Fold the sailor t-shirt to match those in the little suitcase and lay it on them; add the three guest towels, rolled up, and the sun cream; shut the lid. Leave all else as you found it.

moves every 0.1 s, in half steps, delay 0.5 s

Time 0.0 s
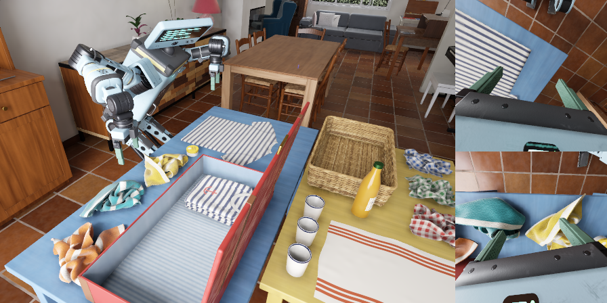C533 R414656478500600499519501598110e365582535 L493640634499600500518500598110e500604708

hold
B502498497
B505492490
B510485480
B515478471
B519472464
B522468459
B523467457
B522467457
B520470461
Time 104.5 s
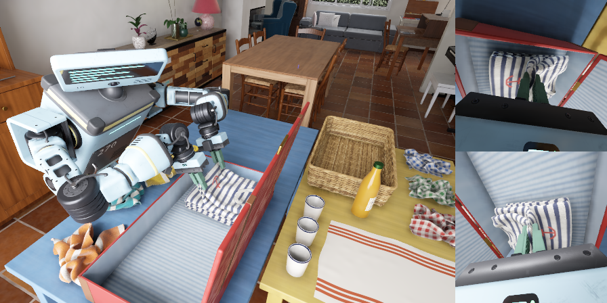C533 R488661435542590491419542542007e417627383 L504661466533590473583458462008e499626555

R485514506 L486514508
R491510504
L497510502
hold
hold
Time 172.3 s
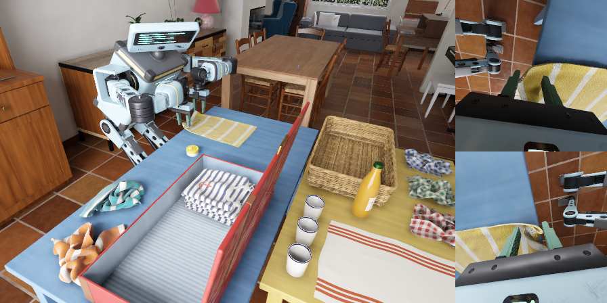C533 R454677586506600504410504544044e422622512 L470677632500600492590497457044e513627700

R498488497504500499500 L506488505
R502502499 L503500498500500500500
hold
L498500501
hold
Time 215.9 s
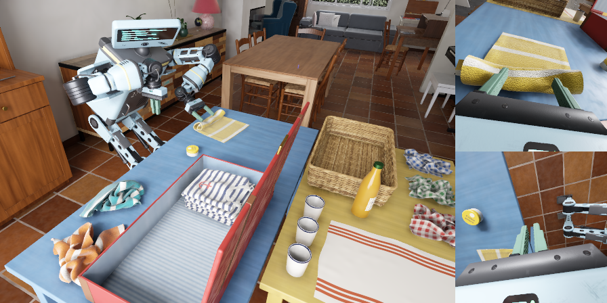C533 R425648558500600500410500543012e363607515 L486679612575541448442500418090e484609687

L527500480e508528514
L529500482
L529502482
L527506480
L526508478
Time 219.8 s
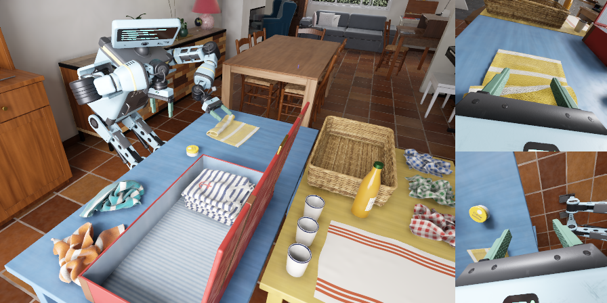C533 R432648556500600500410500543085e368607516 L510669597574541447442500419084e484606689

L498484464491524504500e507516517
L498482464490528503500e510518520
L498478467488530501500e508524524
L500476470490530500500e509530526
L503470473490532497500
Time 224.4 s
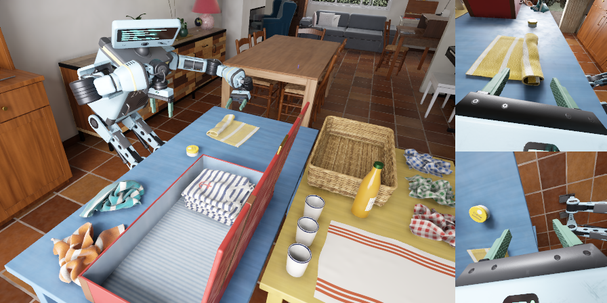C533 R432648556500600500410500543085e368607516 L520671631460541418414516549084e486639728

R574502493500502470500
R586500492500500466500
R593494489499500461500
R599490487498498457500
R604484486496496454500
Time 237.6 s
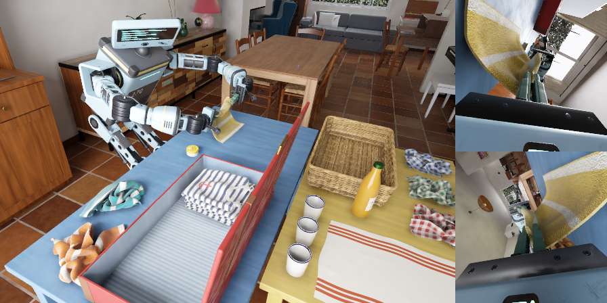C533 R497654575543517589471596496008e398629528 L517656615457518412514405474006e489631718

R502500499516506533500 L502500499515494531500
R500502500516506533500 L502502499516494533500
R500500500515506531500 L500500500516494533500
R500500500515506531500 L500500500515494531500
R500500500516506533500 L500500500515494531500
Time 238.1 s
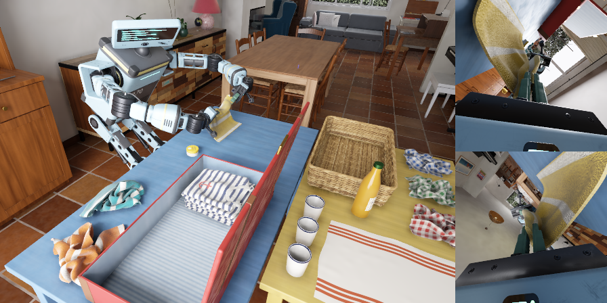C533 R497653575543516589446584511008e399626528 L517654615456517412541417463005e489628718

R502500499516506533500 L500500500515494531500
R500500497516506533500 L500500500515494531500
R499500498516506533500 L500500500515494534500
R500500500516506533500 L500500500515494534500
R501500502518506531500 L500500500516494533500e501486494
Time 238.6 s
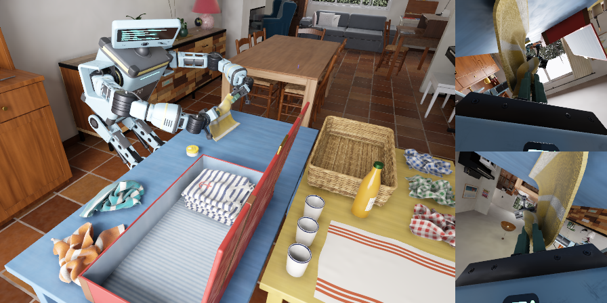C533 R497653575543516589426562525008e400624528 L517654615457517411566439456005e489627717

R500500500518506531500 L500500500515494531500
R500500500516506533500 L500500500515494531500
R500500500516504533500e506488505 L500500500516496533500
R500500500516504533500 L500500500516496533500
R502500499515506534500 L502500499518494531500
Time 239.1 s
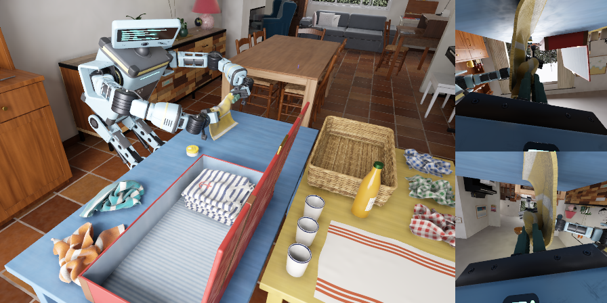C533 R497653575544515589413532537008e400623529 L517654615457516411583468454005e489625717

R500500500512506533500 L502500499518494531500
R500500500512506533500 L500500500518494529500
R502500499513506535500 L500500500520494530500
R502500499513506535500 L500500500520494530500
R500500500512506533500 L500500500520494530500
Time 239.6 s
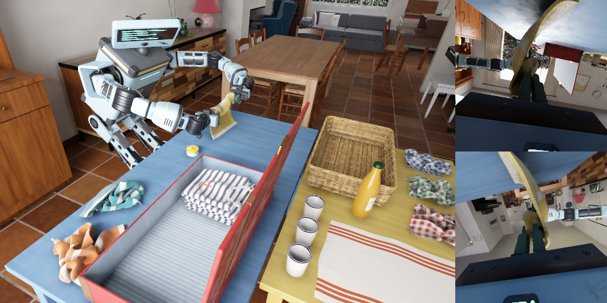C533 R498653575544514589411495545008e401620530 L517654615457516411590505457005e489622715

R500500500512506533500 L500500500520492530500
R500498500514506532500 L500500500520492530500
R500500500514508532500 L503500500520492530500
R500502500512508533500 L502500499518492531500
R500500500513508535500e497496500 L500500500518492531500
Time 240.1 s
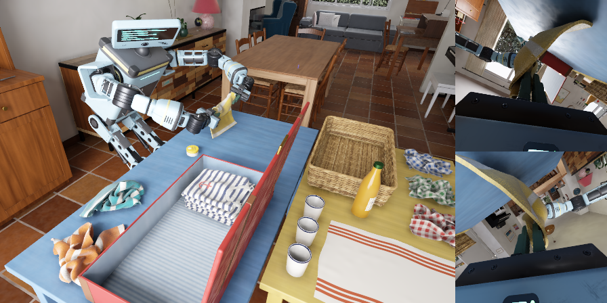C533 R498653575543517588419466547008e402618530 L517654615457518412587534464005e489620715

R502498499513508535500e498506497 L500500500518492529500
R500500497512508533497 L500500500518492529500
R499500498512508533500 L500500500520492530500e500498500
R501500502512508533500e500500500 L500500500520492530500e501508504
R501500502512508533500 L501500502518492529500
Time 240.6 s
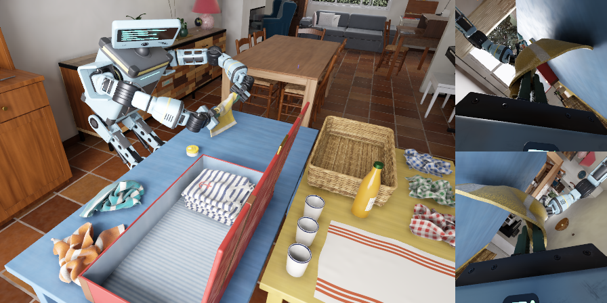C533 R498653575543521588439435545008e402615531 L517654615457521412573566481005e489616713

R499500498508506521500 L502500499511494519500
hold
L500500500
hold
hold
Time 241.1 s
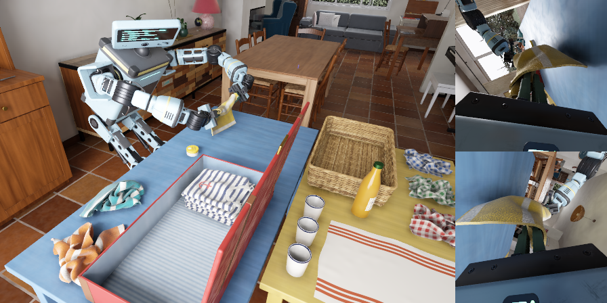C533 R498653575543524587463416541007e402615531 L517654615458525413555584497005e489616713

hold
R492496506509510506500 L489496505500490510500
R481494511515518511500 L481492511499480518500
R475494513517522513500 L476492515500478520500
R475496513515524514500 L475494513500478520500
R475500510515522514500 L477498512500478520500
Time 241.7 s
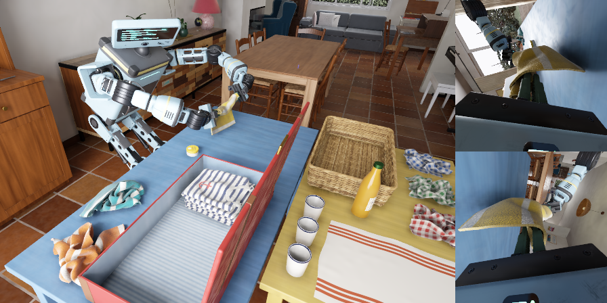C533 R498653574543525587472412539007e402614531 L518654615458525413548588502005e489615713

R475498510517522513500 L477498512498478521500
R477498512518522511500 L477498512498478521500
R477498512517522510500 L475498513497478520500
R477498512519522509500 L475498513497478520500
R477498512521522509500 L477496512495478521500
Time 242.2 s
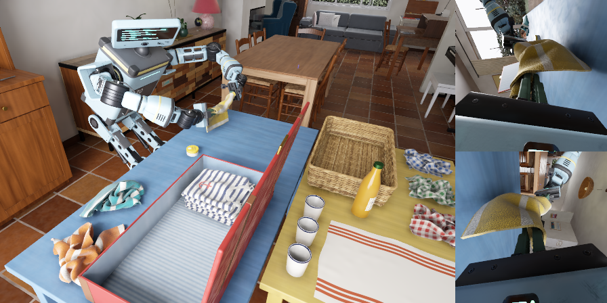C533 R493652577556519581487406531007e393613525 L512653618470519406532594509005e487614725

R477498512520520507500 L478496511495480521500
R477498512519520509500 L478498511494480519500
R486498508517520510500 L486498508496480518500
R495498504517520510500 L495500504497478520500
R501500502514520509500 L502500499499480518500
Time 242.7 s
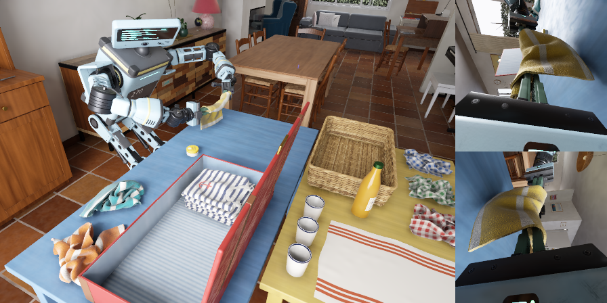C533 R486651581570512570501401516007e381618519 L505653621488513402512599511005e483617739

R500502500513516508500 L502500499498484514500
R499498498511514505500 L499498498498486511500
R500496497509512506500 L499498498498488511500
R500498497510514507500 L502500503499488513500e481576504
R500498497511514515500 L504500505506486518500
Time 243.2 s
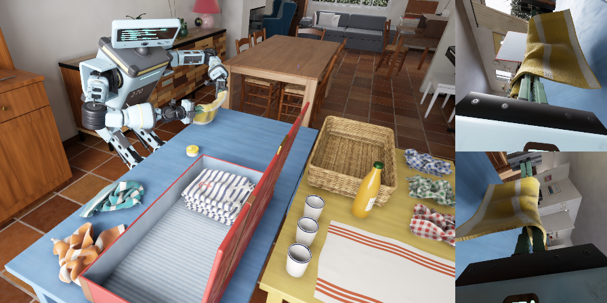C533 R482651583582508557511401499007e371633516 L502652622506509401492599508005e479628749

R500500497512514523500 L502500503512486523500
R500496500513514528500 L504496502516486525500
R500502500513510528500 L503498500513488525500
R500502500513498521500 L500498500507502520500
R500500500513486511500 L500500500502514516500
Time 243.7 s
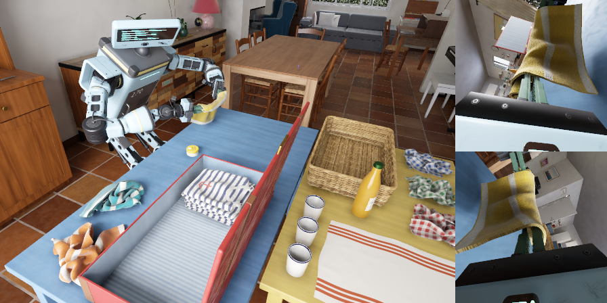C533 R482652582588512546520403487007e368654519 L501653622518512402477597508005e475648751

R499500498513482508500 L501500502499518516500
R500500497511484509500e501472492 L501500502498518514500e503494498
R500500497511484509500e506496501 L503498500499518516500
R502500499511480509500e508518507 L500500500499518516500
R500500500511478509500 L500500500501522514500
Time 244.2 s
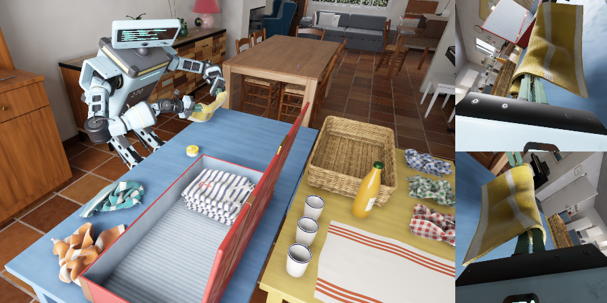C533 R482651583585524547538411476007e370650519 L502652622516524404458589516005e476647749

R498500501510474507500 L500500500501526512500
R500498500509474509500 L500498500501526512500
R500498503509474509500 L500500500503526510500
R500498503509474509500 L500502500504526512500
R500500500507472510500 L500500500504526512500
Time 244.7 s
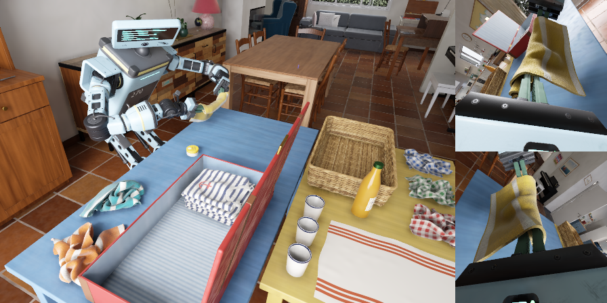C533 R483651582574524563549417475007e372650519 L502652623495524403450583523005e477649747

R500500500504474509500 L500500500504526509500
R500500500505476511500 L500500500505524511500
R500500500509486519500 L499500498510514517500
R500500500510500527500 L499500498516500525500
R498500501511508532500 L498500501518492529500
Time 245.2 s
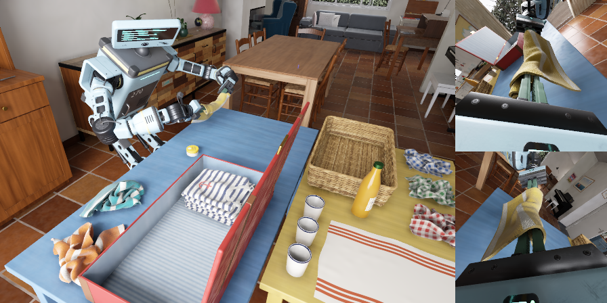C533 R482651582556523579560422481007e377655522 L502652623472524407449578536005e479653739

R498500501514508532500 L498500501517490530500
R500500500514508532500e498484494 L500500500517490530500
R502500499514510532497 L503500500517490530500
R502500499514510532500 L500500500517492530500
R500502500514510532500 L500500500517492530500
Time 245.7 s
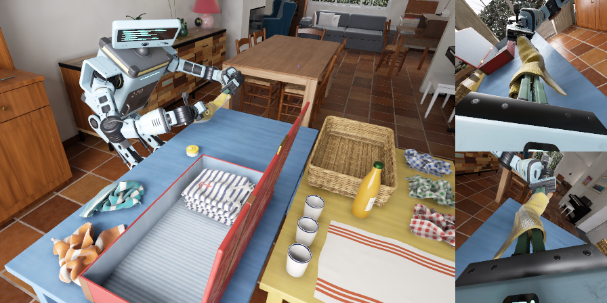C533 R482651582542525587576437481007e385654525 L502652623457525413439563548005e482652732

R500500500512510531500 L500500500517490530500e505482504
R498500501512510531500 L500500500518490529500
R500500500514510532500 L500500500518490529500
R500500497514510532500 L500500500517490530500
R500500497514510532500 L500500500517490530500
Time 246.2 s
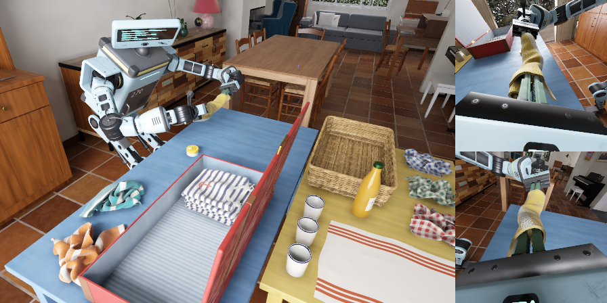C533 R483651582542526587588465468006e385650524 L502652623457526414421535550005e482650732

R500500500514510532500 L500500500517490530500
R500500500512510531500 L500500500517490530500
R500500500512510531500e501480494 L501500502517490530500
R498500501514510532500 L501500502518490529500
R500500500514510532500 L500500500518488529500
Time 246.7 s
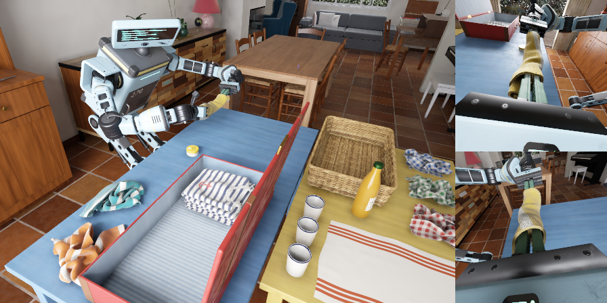C533 R482651582542528586590497457006e384648523 L502652623458528414411503545005e483646733

R500500500514510532500 L500500500516488528500
R500500500512510531500 L500502500516490528500
R500500500512512531500 L500500500517490530500
R500500500512512531500 L499498498517490530500e502482503
R499500498512510531500 L500500500517488530500
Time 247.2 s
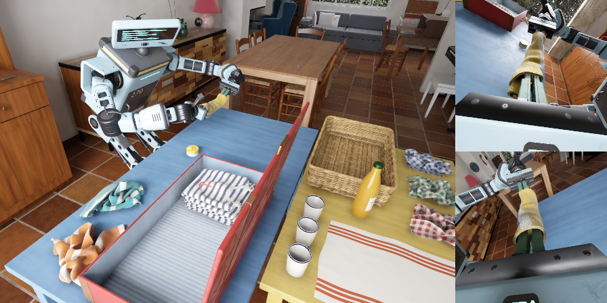C533 R482651582542529586583525451006e384644522 L502652623458530414410474535005e483644734

R499500498514510532500 L500500500518488529500
R500500500512512533500 L500500500518488529500
R500500500511512532500 L500500500517488530500
R500500500512512531500 L500500503517488530500
R502500499514512532500 L501500502516488528500
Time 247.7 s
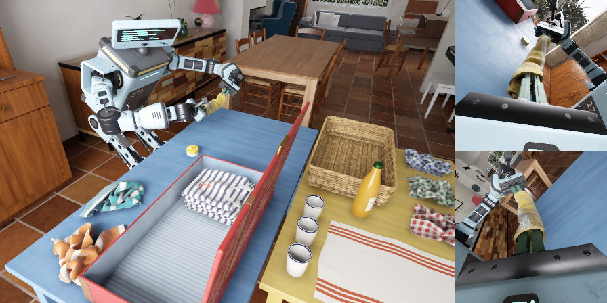C533 R482651582542531585565556448006e384641521 L502652622458531415420444519005e484640734

R500500500514512532500e500478497 L500500500516490528500
R498500501511510529500e502462496 L500500500517490527500
R499500498507508520500e499464496 L500500500511492519500
R500500497503504508500
hold
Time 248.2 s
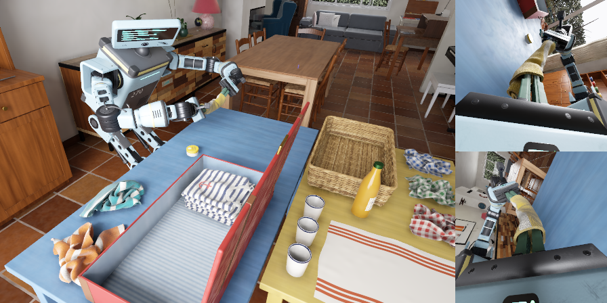C533 R482651582541533585542576450006e385639521 L502652623459533415435424502005e484638735

hold
hold
hold
hold
hold
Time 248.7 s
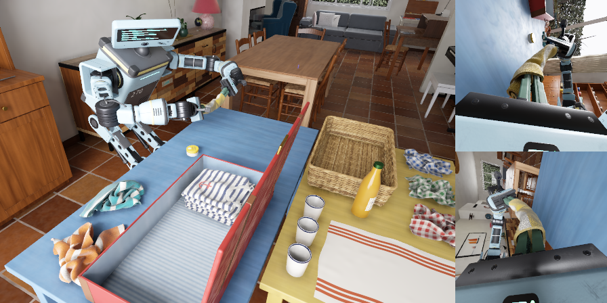C533 R482651582541534585524585454006e385632520 L502652623459534416449415491005e485636735

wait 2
R521520492495500504500 L523518488506500498500
R543538481489500505500 L545536477511500495500
R550550476486500508500 L548548475515500494500
R541552478484502509500 L539552479517498493500
R525550487481502509500 L525552487517498490500e506492468
R509548496481500509500e520488510 L511550495517500490500e505490479
R492546503484500509500e504486502 L495544504516500491500e500492500
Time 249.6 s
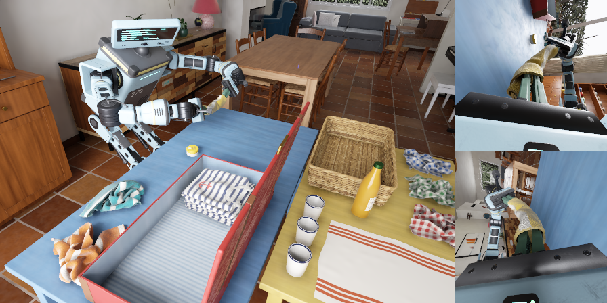C533 R487655580540538583524584451006e389633522 L507656620459538417447416488005e486636729

R477542509486502508500e492480493 L479542513515498494500e499490513
R466536515486502505500e486464491 L467536516512498493500e500472524
R460532517488500507500e486454491 L461532518512500493500e499458523
R460528517492500506500e487460492 L462528523509500496500e498460524
R465522516495500504500e487472492 L465524520506500498500e497472522
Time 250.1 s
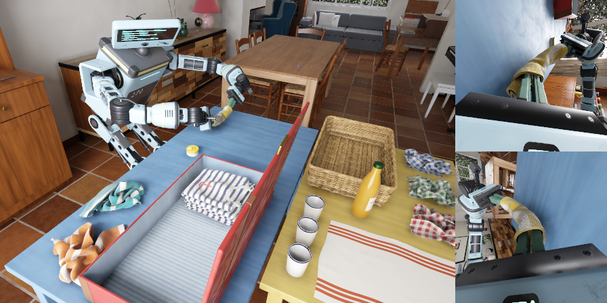C533 R493668578537551577518578440006e396632526 L512668617462552423441422477005e488635721

R471518511497500502500e488486494 L475518516e497486517
R480512507 L480512510
R491506504
L498506504
hold
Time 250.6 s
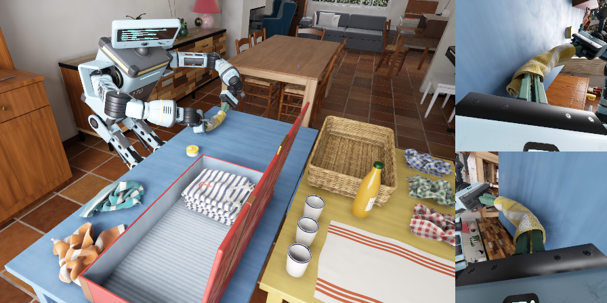C533 R483677582535560572514572432006e392623524 L502678622466561429438428469005e487627728

hold
L500504500
hold
hold
hold
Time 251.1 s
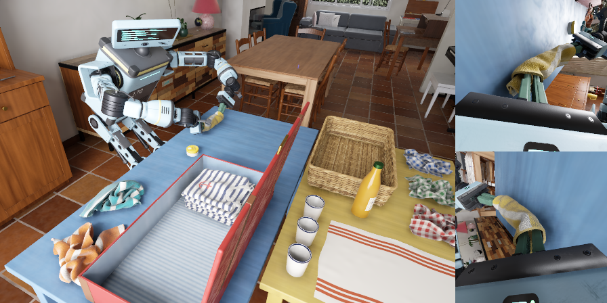C533 R480679584534561571513572432006e391622523 L500679624466561429438428469005e487627730

hold
R499502498497500500511
hold
R500500500
R500498500500500500500
R500500500
R500500497
hold
R499498498
hold
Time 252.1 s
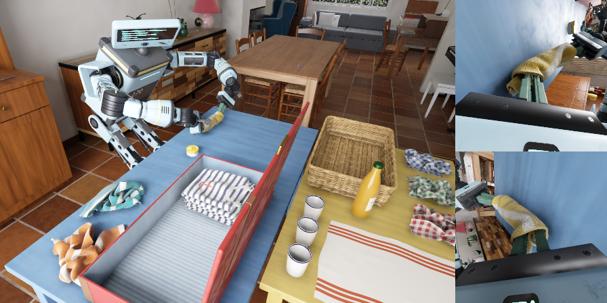C533 R480679584535562571514571431017e391622523 L500679623465561429438428469005e487627730

hold
hold
hold
R500500497501500502493
R501498494
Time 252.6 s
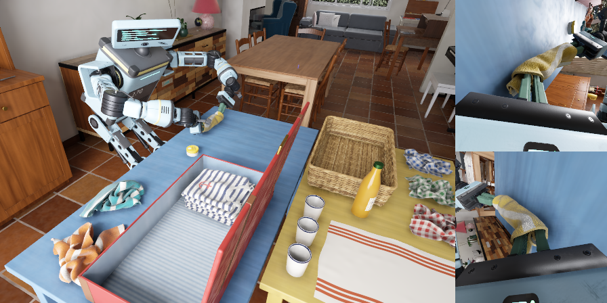C533 R480679583535561571514571431017e391622523 L500679624465561429438428469005e487627730

R497494490
R493488483
R489484478
R486482473
R484478465
R482474459500500500504
R481470457
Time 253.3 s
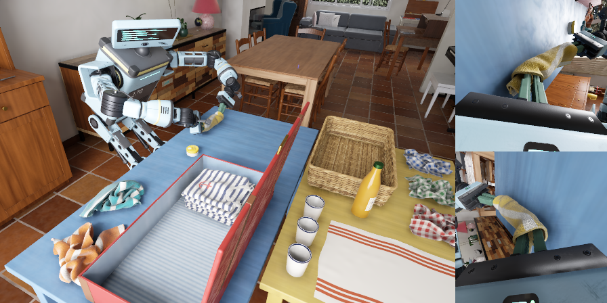C533 R479678582534561571513572432010e389622522 L500679623465561429438428469005e487627730

R481472460
R487482475500500500497
hold
hold
hold
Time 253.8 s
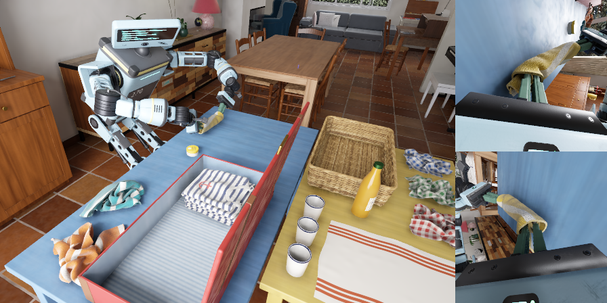C533 R476672574534561571513572432009e384620520 L500679623465561429438428469005e487627730

hold
hold
hold
R502488503487478485540e512486506
R504476505475456469540
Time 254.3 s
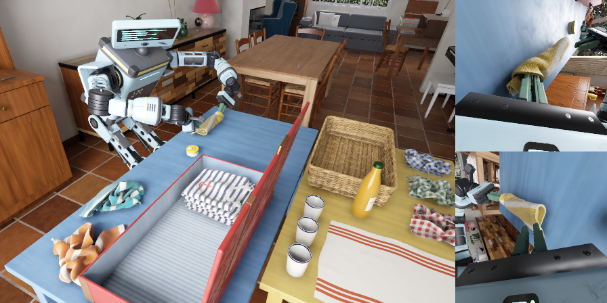C533 R473669569535561571513572432011e380619518 L500679624465561429438428469005e487627730

R505470506470448462540
R503476508470448462540
R504472509473446463540
R505476511474446464537
R507484517474444464500e532486516
R512490523476444463500e533490518
R513494525477444465500e531494519
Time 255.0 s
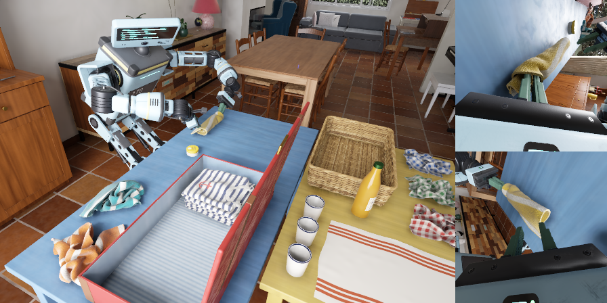C533 R473665570528566570543556430039e383617520 L500679624465561429438428469005e487626730

R512494526478442467500e533494521
R513492528479442468500e536492526
R514496527479442468500e534496527
R513496525479440468500e535492524
R512496526480440470500
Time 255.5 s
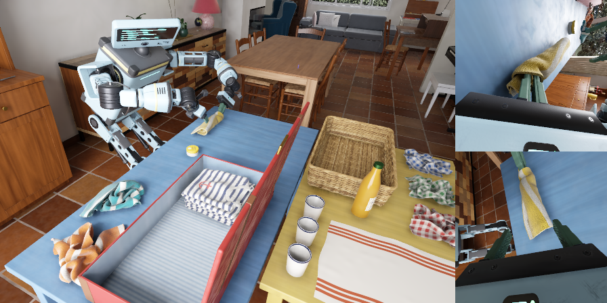C533 R476659574517576563591513460088e392614525 L500680624465561429438428469005e487627730

R512494526482438471500
R513496525481438474500
R513496525483438473500
R512498526483438473500e528490529
R510502525482436476500e527488530
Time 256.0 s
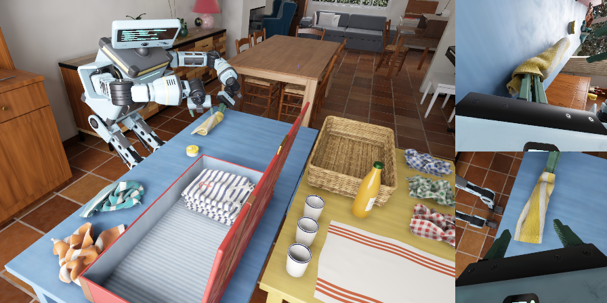C533 R479658581509583555598483509088e400613530 L500679624465561429438428469005e487627730

R511504522483434477500
R510508520485434479500
R510510520485436479500
R511508522484436482500
R510506520485434483500e524494532
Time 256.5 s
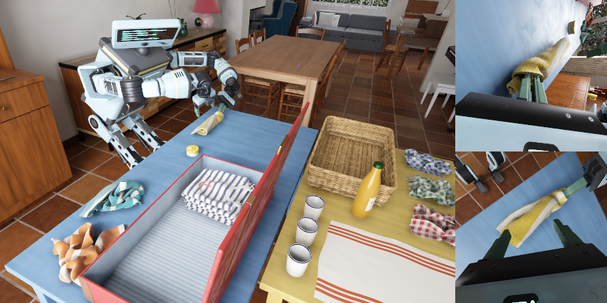C533 R482656589503591541564467569088e410611539 L500679624465561429438428469005e487627730

R510508520485434483500e521492529
R510508520484432485500e521492532
R510510520483432487500
R511510519485432489500
R508514514486432491500
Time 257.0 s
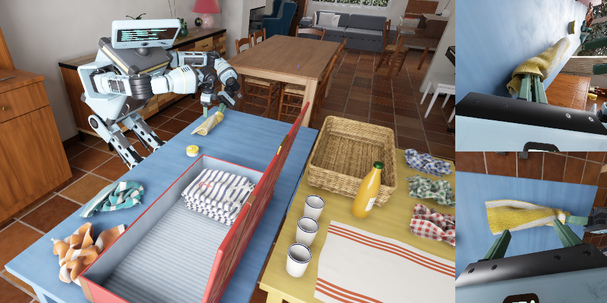C533 R485658594499596529511472595088e416611546 L500679624465561429438428469005e487627730

R505520511485432493500
R503522508484432495500e513498521
R503524508485436496500
R502534506490460497500
R500550500
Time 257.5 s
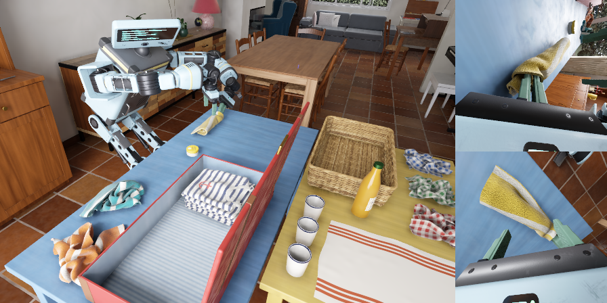C533 R487660599499599513448488584088e422610554 L500679624465561429438428469005e487627730

R500554497
R500552500
R501546502
R500540500e503518500
R500530500e499510498
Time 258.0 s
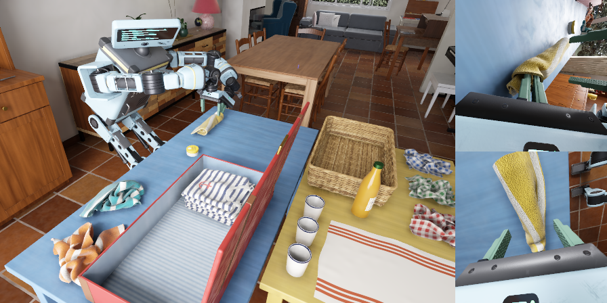C533 R488667602500600499410500544088e425612559 L500679624465561429438428469005e487627730

R500522500e500506500
hold
hold
R500500500
hold
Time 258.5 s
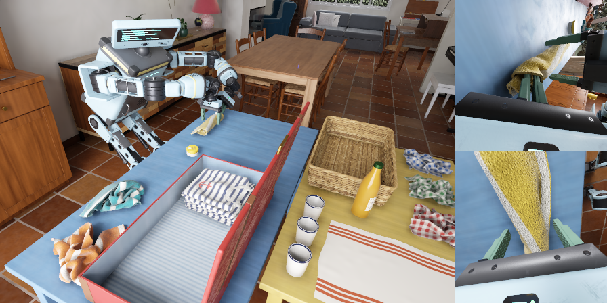C533 R488681602500600499410500544088e425619559 L500679624465561429438428469005e487627730

R500500500500500500460
R500504500503500500460
R500506500503500500460
R502504499500500500460
R502500499500500500490
R500500500500500500490
R500502500500500500490
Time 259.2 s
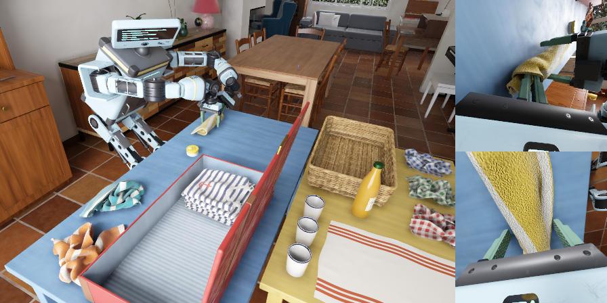C533 R488683602500600500410500544080e425621559 L500679624465561429438428469005e487627730

R500502500500500500490
R500500500500500500490
R500500500500500500490
R500502500500500500490
hold
